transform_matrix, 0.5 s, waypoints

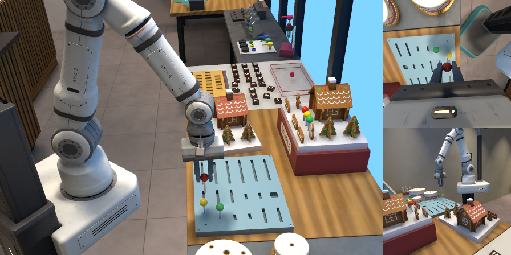R 249 -284 145, 0 -1 -100, -66 75 -1, 23. Base. Camera -429 -853 874, 63 56 -54, 64 -77 -6
matrix: -0.749 -0.662 0.000 0.249 -0.662 0.749 -0.011 -0.284 0.007 -0.008 -1.000 0.145; gripper: 0.023
base: 0.000 0.000 0.000

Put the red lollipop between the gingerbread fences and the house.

matrix: -0.713 -0.701 -0.003 0.406 -0.701 0.713 -0.011 -0.167 0.010 -0.006 -1.000 0.166; gripper: 0.018
